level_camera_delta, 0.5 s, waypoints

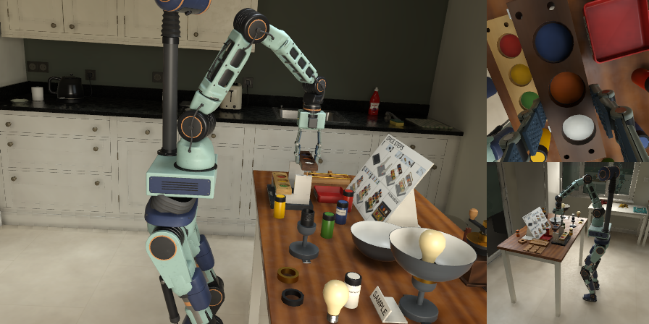R 269 440 1561, 0 100 0, 100 0 1, 57. Base. Camera 624, 2 29 96, 100 -6 0

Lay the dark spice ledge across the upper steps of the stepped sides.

R494502506500500500490 B500500500
